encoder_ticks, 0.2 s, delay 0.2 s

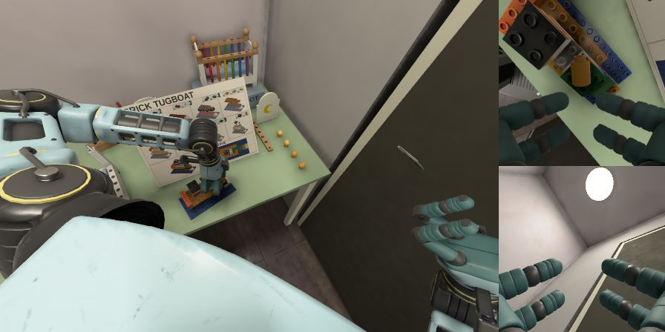R joints -29 10 6 137 -21 64 98, 298 -165 469, 16 50 85, -1 -86 51, 34, tips 19 -25 109, 19 25 109, -19 25 110, -19 -25 110. L joints 58 78 -87 131 -115 73 77, 323 271 98, 0 0 -100, 94 35 0, 23, tips 19 20 109, 19 -19 109, -19 -20 109, -19 19 109. Torso joints 732. Base. Head 29 57. Camera 112 34 660, 47 26 -84, 48 -88 0
1722,2157,2122,3607,1804,2773,3158,34,19,-25,109,19,25,109,-19,25,110,-19,-25,110,2707,2934,1054,3541,743,2880,2927,23,19,20,109,19,-19,109,-19,-20,109,-19,19,109,732,0,0,2048,2374,2700

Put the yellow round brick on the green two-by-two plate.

1722,2157,2122,3607,1804,2773,3158,34,19,-25,110,19,25,110,-19,25,110,-19,-25,110,2727,2951,1076,3565,776,2908,2922,10,19,16,106,19,-13,105,-19,-13,105,-19,12,105,732,0,0,2048,2373,2700
